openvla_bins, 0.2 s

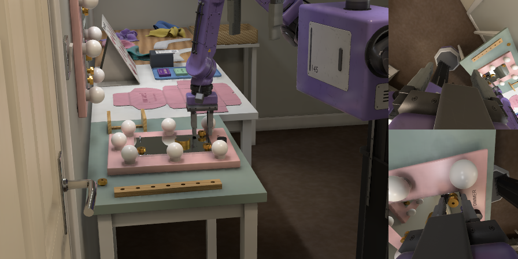R 25 5 1968, 2 95 31, 99 -5 9, 39. L 125 -205 1298, 2 95 31, -73 -20 65, 94. Base. Camera 662, -2 -95 -31

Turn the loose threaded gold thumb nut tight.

128 128 128 128 128 128 105 128 128 128 128 128 128 255 128 128 128
